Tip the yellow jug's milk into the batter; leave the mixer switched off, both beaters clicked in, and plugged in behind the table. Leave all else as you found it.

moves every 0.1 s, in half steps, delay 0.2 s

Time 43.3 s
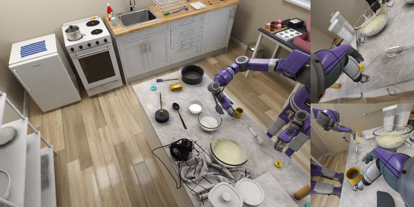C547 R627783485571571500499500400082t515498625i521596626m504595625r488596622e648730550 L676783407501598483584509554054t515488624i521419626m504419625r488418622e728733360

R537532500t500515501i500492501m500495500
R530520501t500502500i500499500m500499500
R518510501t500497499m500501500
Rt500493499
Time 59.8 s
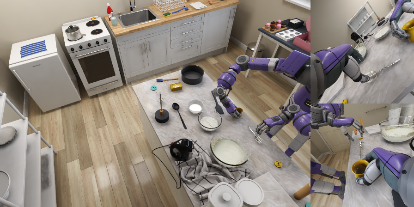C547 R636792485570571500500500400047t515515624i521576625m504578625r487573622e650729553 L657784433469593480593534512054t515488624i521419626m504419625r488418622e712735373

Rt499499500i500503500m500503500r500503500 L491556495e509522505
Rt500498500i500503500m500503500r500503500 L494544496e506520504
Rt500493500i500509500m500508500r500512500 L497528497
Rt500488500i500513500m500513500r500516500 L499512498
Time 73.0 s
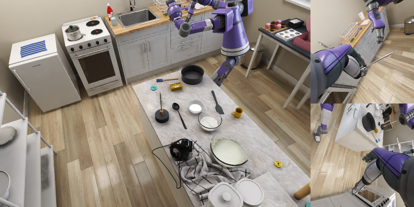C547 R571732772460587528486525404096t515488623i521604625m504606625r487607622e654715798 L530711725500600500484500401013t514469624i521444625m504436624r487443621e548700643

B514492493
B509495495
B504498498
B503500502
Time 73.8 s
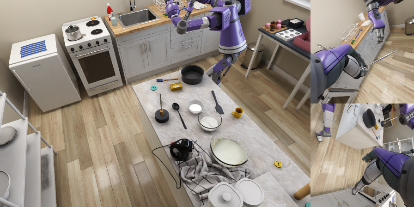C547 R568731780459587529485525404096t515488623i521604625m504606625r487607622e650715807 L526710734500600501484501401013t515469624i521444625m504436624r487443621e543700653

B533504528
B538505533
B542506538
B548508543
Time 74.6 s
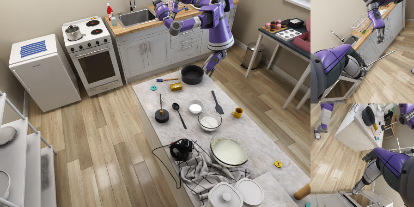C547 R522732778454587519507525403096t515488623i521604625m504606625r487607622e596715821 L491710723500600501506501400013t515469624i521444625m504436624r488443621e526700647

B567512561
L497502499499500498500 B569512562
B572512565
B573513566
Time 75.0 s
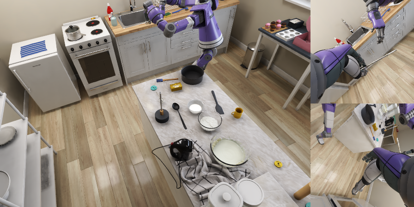C547 R487732768452587511523525406096t515488623i521604625m504606625r487607622e552715824 L466710709500600500523500403013t515469624i521444625m504436624r488443621e513700640

B575513567
B574513566
B573513566
B574514567
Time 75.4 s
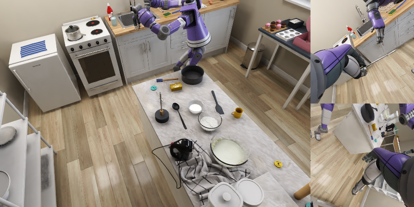C547 R449732750451587501541525412096t515488623i521604625m504606625r487607622e503715818 L441711688500600500542500409013t515469624i521444625m504436624r488443621e501700630

B572513565
B570512564
B568512563
B565511559
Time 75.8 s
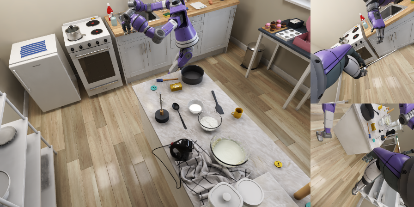C547 R417732725451587492558525422096t515488623i521604625m504606625r487607622e457715802 L421711663500600500559500419013t515469624i521444625m504436624r488443621e491700618

B563510556
B560510554
B557509552
B552508547
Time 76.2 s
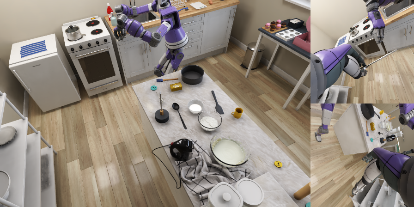C547 R393732699453587483570525433096t515488623i521604625m504606625r487607622e419715781 L408711638500600500572500430013t515469624i521444625m504436624r488443621e484700606

B547507542
B542507537
B536506533
B531504529
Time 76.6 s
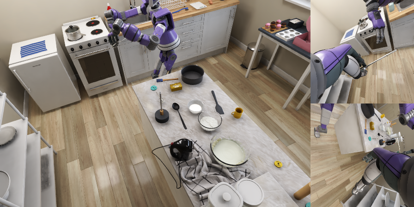C547 R378732677456587478578525443096t515488623i521604625m504606625r487607622e394715762 L400711618500600501580500440013t515469624i521444625m504436624r488443621e481700596

B525503523
B520502517
B514502512
B507501506
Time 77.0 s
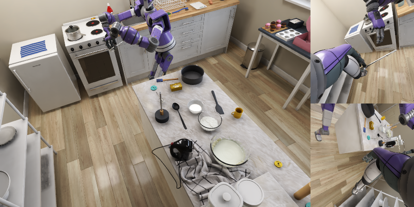C547 R372732664458587475582525448096t515488623i521604625m504606625r487607622e381715749 L398711607500600501584500446013t515469624i521444625m504436624r488443621e479700590

B503500503
B504498505
L501498502 B508495510
B514493515
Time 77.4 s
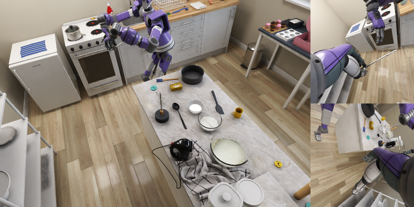C547 R371732661458587474583525450096t515488623i521604625m504606625r487607622e378715747 L398710604500600500585500447013t515469624i521444625m504436624r488443621e479700589

B519490521
B524488526
B528486532
B532485536
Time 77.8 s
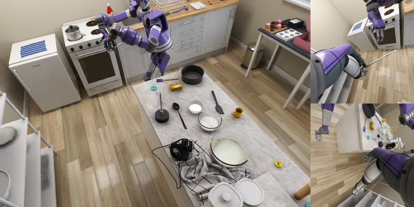C547 R365732655459587471586525455096t515488623i521604625m504606625r487607622e368715741 L396711600500600500588500452013t515469624i521444625m504436624r488443621e478700590

B537483541
Lt504484495 B541481546
B544479550
B548477553
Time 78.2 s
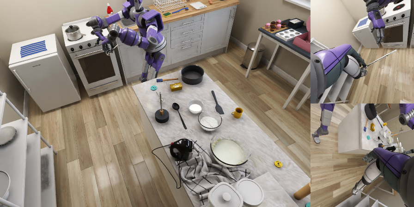C547 R356732642463587467590525465096t515488623i521604625m504606625r487607622e348715728 L393710591500600500593500463013t515469624i521444625m504436624r488443621e476700591

B551476557
B555475561
B559474565
B561472567
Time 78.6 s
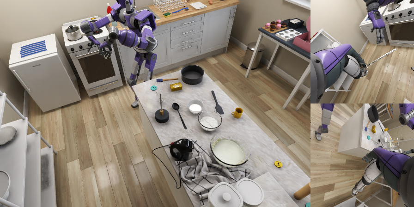C547 R346732623469587461595525481096t515488623i521604625m504606625r487607622e324715706 L391710579500600500598500480014t516469624i521444625m504436624r488443621e473700592

B563472570
B565471572
B567470574
B568470575
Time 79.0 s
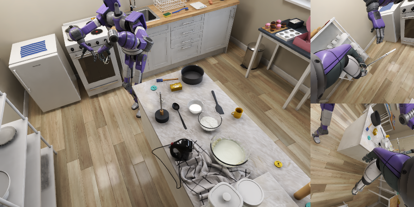C547 R338732597478587455597525501096t515488623i521604625m504606625r487607622e299715673 L391710563500600500600500500014t516469624i521444625m504436624r488443621e468700593

B570470577
B569470577
Lt502484495r500503499 B570469578
B569469576
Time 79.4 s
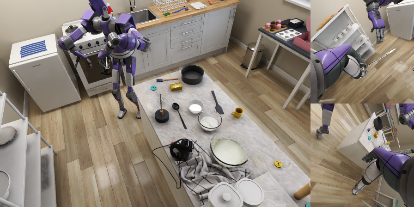C547 R336732567489587452594525523096t515488623i521604625m504606625r487607622e281715633 L395710546500600500597500523014t516469624i521444625m504436624r488443621e464700592

B569470575
B567470574
B566471574
B565471572
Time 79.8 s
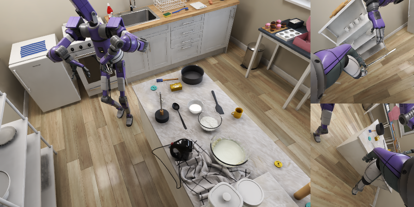C547 R340732537500587450587525543096t515488623i521604625m504606625r487607622e272715589 L402710530500600500590500544014t516469624i521444625m504436624r488443621e459700591

B563472570
B562472569
B558474565
B555475561
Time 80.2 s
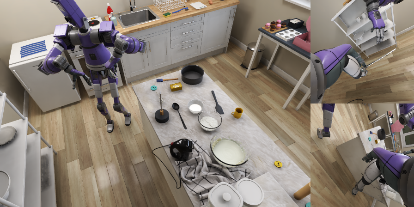C547 R350732511510587452576525561096t515488623i521604625m504606625r487607622e272715548 L413711517500600500579500562014t516469624i521444625m504436624r488443621e455700589

B554475560
B549477554
B545479550
B542480547
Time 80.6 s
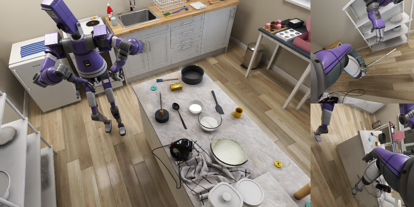C547 R363732491518587454564525573096t515488623i521604625m504606625r487607622e280715514 L423711508500600500567500574014t516469624i521444625m504436624r488443621e452700586

B538482543
B534483539
Lt501484495 B529486532
B525488528
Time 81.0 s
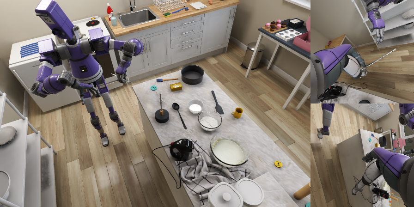C547 R374732478524587457554525580096t515488623i521604625m504606625r487607622e289715490 L432711503500600500557500582014t516469624i521444625m504436624r488443621e451700584

B520490522
B515492517
B510495512
B505497507
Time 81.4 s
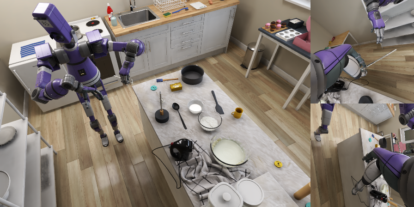C547 R381732472527587459548525584096t515488623i521604625m504606625r487607622e295715478 L437711500499600500551500586013t515469624i521444625m504436624r488443621e450700583

B503498503
B506497504
B513493509
B520489516
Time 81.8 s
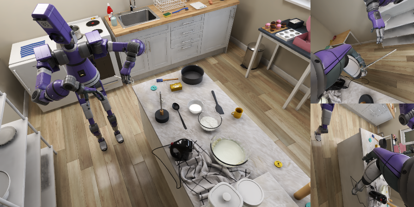C547 R383732471528587459547525585096t515488623i521604625m504606625r487607622e296715475 L438710500500600500549500587013t515469624i521444625m504436624r488443621e450700582

B527486521
B534482526
B541479531
B545477535
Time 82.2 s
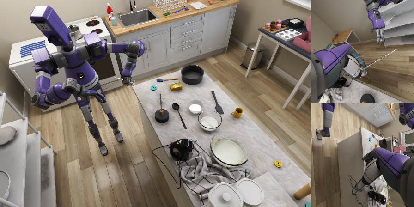C547 R388732462530587460542525587096t515488623i521604625m504606625r487607622e302715461 L442710495500600500544500590013t515469624i521444625m504436624r488443621e449700577

B550475538
B555473541
B559471544
B562469547
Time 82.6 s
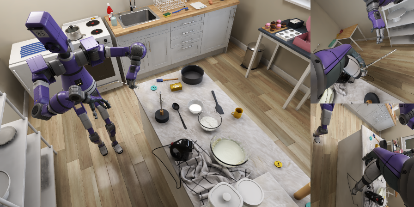C547 R400732446534587464532525591096t515488623i521604625m504606625r487607622e315715436 L450710485500600500534500594013t515469624i521444625m504436624r488443621e448700567

B564468549
B565468550
B565468550
B565469550
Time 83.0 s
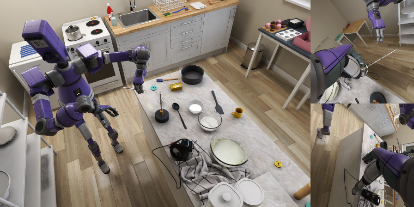C547 R419732428539587470519525595096t515488623i521604625m504606625r487607622e336715405 L462710473500600500520500598013t515469624i521444625m504436624r488443621e449700555

B566468550
B562469547
B560470546
B557472544
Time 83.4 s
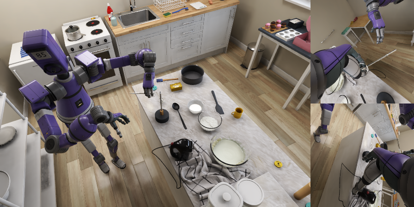C547 R440732412543587476505525597096t515488623i521604625m504606625r487607622e361715378 L477711463500600500506500600013t515469624i521444625m504436624r488443621e451700542

B552474540
B548476536
B543478533
B537481529
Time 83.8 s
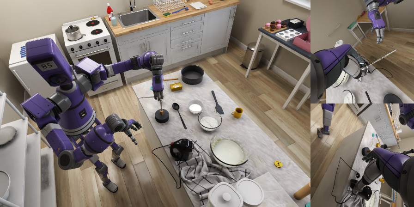C547 R460732402546587481493525597096t515488623i521604625m504606625r487607622e386715358 L490711457500600500493500600013t515469624i521444625m504436624r488443621e455700532

B531484524
B524487518
B518490514
B511494509
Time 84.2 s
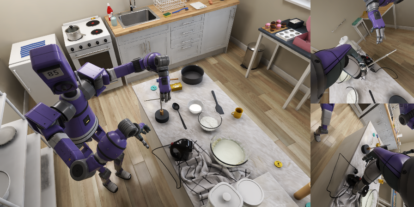C547 R472732397547587485486525596096t515488623i521604625m504606625r487607622e401715348 L498711454499600500486500599013t515469624i521444625m504436624r488443621e457700526

hold
hold
hold
hold
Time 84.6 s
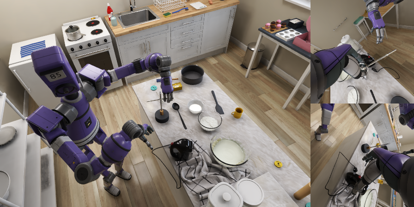C547 R475732396547587485484525596096t515488623i521604625m504606625r487607622e405715346 L500711453499600500484500599013t515469624i521444625m504436624r488443621e458700525

hold
hold
hold
hold
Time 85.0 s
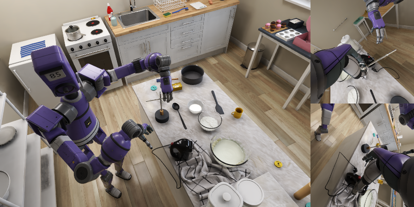C547 R475732396547587485484525596096t515488623i521604625m504606625r487607622e404715346 L500711453500600500484500599013t515469624i521444625m504436624r488443621e458700525

hold
hold
R519528525500496500500
R536558550500494500500
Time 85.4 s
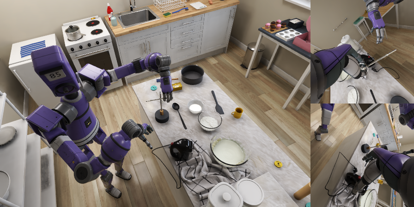C547 R475732396547587485484525596096t515488623i521604625m504606625r487607622e405715346 L500711453500600500484500599013t515469624i521444625m504436624r488443621e458700525

R544572564500492500500
R545570564499492498500
R544568560499492498500
R542570561500492500500
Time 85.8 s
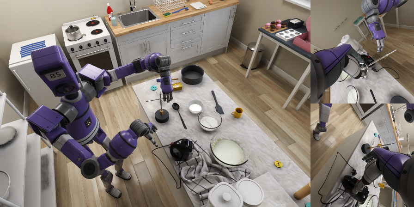C547 R483745408548587488479525595096t515488623i521604625m504606625r487607622e410720355 L500711453500600500484500599013t515469624i521444625m504436624r488443621e458700525

R542570561502492499500
R540564557501492497500 Lt501484496i499516494r500504498
R526540537
hold
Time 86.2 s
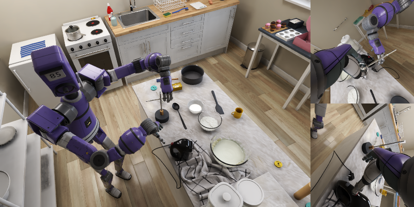C547 R492760420549587491474525593096t515488623i521604625m504606625r487607622e416724368 L500711453500600500484500599013t515469624i522444625m504436624r488443621e458700525

R500502500
hold
R500500500 Lt502482494i497513494r501503499
hold
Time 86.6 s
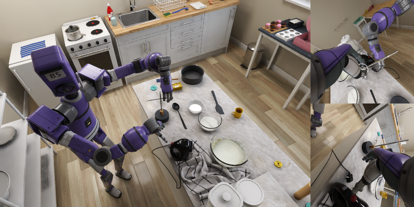C547 R493762422549587491473525593096t515488623i521604625m504606625r487607622e417725370 L500711453500600500484500599014t515470624i523446625m504436624r487444621e458700525

R500498500
R500498500
hold
hold
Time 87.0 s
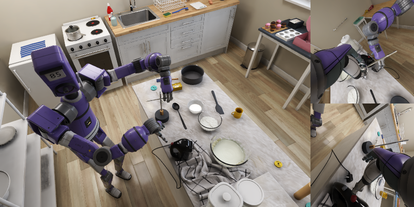C547 R493761422549587491473525593096t515488623i521604625m504606625r487607622e417725370 L500711453500600500484500599014t514470624i521445625m504436624r488444621e458700525

R510518498
R518538497
R520550496
R516546498498498501500
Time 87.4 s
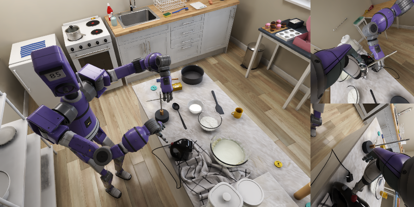C547 R495765422549587491473525593096t515488623i521604625m504606625r487607622e417726372 L500711453500600500484500599014t514470624i521445625m504436624r488444621e458700525

R508534499
R502522499500500500500
R500514500 Lt504482495i499514494r500502499
R500514500
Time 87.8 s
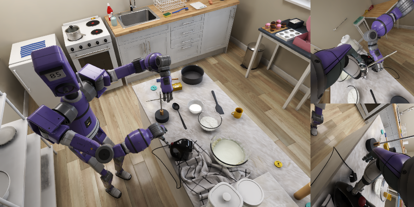C547 R497773422549587491472525593096t515488623i521604625m504606625r487607622e417728375 L500711453500600500484500599014t514470624i521445625m504436624r488444621e458700525

R500514500
R500516500
R500516500t501502501e499500498
R499518498e500498496
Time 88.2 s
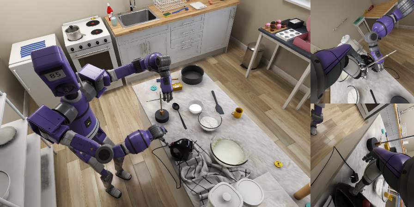C547 R497775422549587491473525593096t513485622i521604625m504606625r487607622e417729375 L500710453500600500484500599014t514470624i520445625m504436624r488444621e458700525

R501516497t504506502e501498497
Rt505508503
Rt505507503
Rt505508503
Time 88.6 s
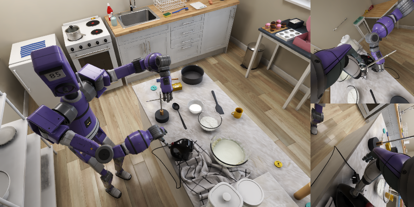C547 R497777422550586490473526593096t513484621i521604625m504606625r487607622e417728375 L500711453500600500484500599014t514470624i520445625m504436624r488444621e458700525

R499498498t505508503 L504504494500502500500r500501500
R493458499t506509503 L522526469500514500500
R484414504t506509503 L539550443501526502500
R465402514506510500500t501501501 L547562429501532502500
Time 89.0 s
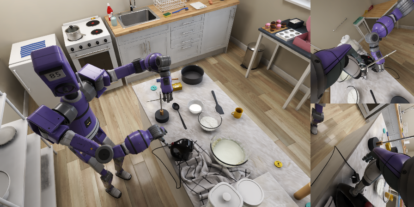C547 R496774422549586490473526593096t516490624i521604625m504606625r487607622e417727373 L501713451500600500488500599014t514470624i520445625m504436624r488444621e460701522

R443418530510520498500t497496499 L547566425500534500500
R420442543514530498500 L548564427500532500500
R410454554518536497500 L549562428500532500500
R415468550518534497500 L543556437500528500500
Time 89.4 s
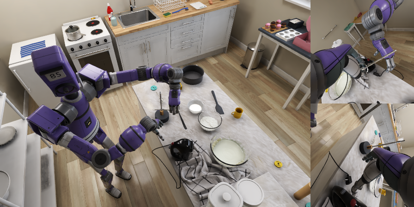C547 R485756427549586489486520597096t516489624i521604625m504606625r487607622e414726365 L512726436498600500512500599014t514470624i520445625m504436624r488444621e467705503

R422472547518532497500 L539550441499526498500
R428472545516530498500 L531540453501522497500
R419468550516534498500 L516522476
R419468550516534498500 L506506493
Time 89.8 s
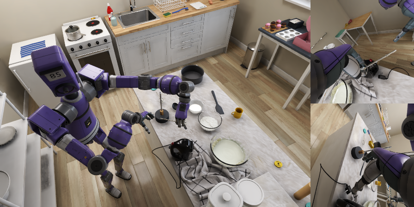C547 R469749437549586488510508599096t516488623i521604625m504606625r487607622e409732362 L520737423497600500531501595014t514470624i520445625m504436624r488444621e469702479

R451480533511520500500
hold
hold
R501502497500500500500
